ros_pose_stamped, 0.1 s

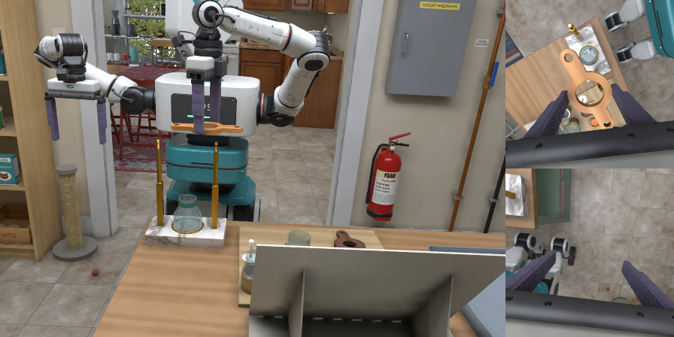R 280 -341 232, 0 0 -100, 0 -100 0, 128. L 406 53 333, 1 1 -100, -96 26 -1, 83. Base. Camera 1418 216 608, -93 -4 -36, -6 100 5
right_pose: {position: {x: 0.2795, y: -0.3407, z: 0.2320}, orientation: {x: 1.000, y: -0.001, z: 0.000, w: 0.001}}
right_gripper: {position: 0.1280}
left_pose: {position: {x: 0.4058, y: 0.0531, z: 0.3328}, orientation: {x: -0.607, y: 0.795, z: 0.001, w: 0.007}}
left_gripper: {position: 0.0829}
base: {forward: 0.0000, left: 0.0000, turn_left: 0.000}

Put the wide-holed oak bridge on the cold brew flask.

right_pose: {position: {x: 0.2795, y: -0.3405, z: 0.2321}, orientation: {x: 1.000, y: -0.001, z: 0.000, w: 0.000}}
left_pose: {position: {x: 0.3932, y: 0.0119, z: 0.3222}, orientation: {x: -0.598, y: 0.802, z: 0.003, w: 0.000}}
left_gripper: {position: 0.0730}
base: {forward: -0.0001, left: 0.0000, turn_left: 0.000}
